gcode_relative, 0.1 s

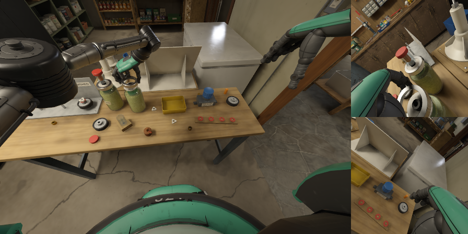R 376 -313 380, 0 0 -100, 100 0 0, 96, tips 15 -12 123, 21 106 124, 4 106 125, -13 107 122, -28 104 102. L 616 163 201, 1 13 -99, -1 -99 -13, 68, tips 16 -5 125, 24 -88 125, 6 -88 125, -10 -42 56, -22 -42 51. Base. Camera 119 -8 556, 59 -7 -81, -10 -99 1

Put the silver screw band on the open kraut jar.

T2 G91 G1 X0.5 Y-0.1 Z-1.7 A-0.2 B1.2 C0.0 S53.3
